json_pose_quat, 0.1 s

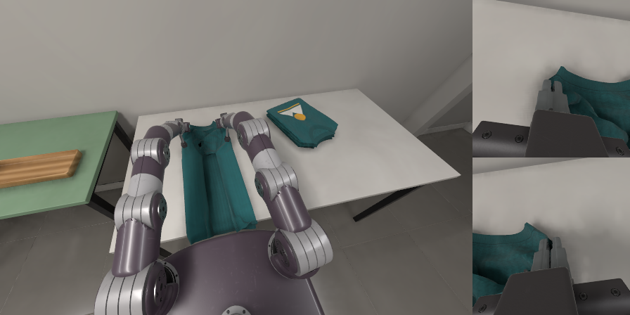R 776 -114 849, 74 7 -66, 9 -100 -1, 6. L 786 102 851, 75 -9 -66, -11 -99 0, 3. Base. Camera 19 -17 1503, 60 -14 -79, -23 -97 0
{"right": {"position": [0.776, -0.114, 0.849], "rotation": [0.022, -0.911, -0.042, -0.409], "gripper": 0.006}, "left": {"position": [0.786, 0.102, 0.851], "rotation": [0.024, 0.909, -0.052, 0.414], "gripper": 0.003}, "base": [0.000, 0.000, 0.000]}

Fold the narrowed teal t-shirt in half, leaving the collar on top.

{"right": {"position": [0.762, -0.115, 0.881], "rotation": [0.025, -0.901, -0.046, -0.432], "gripper": 0.002}, "left": {"position": [0.768, 0.102, 0.881], "rotation": [0.027, 0.899, -0.058, 0.433], "gripper": 0.002}}
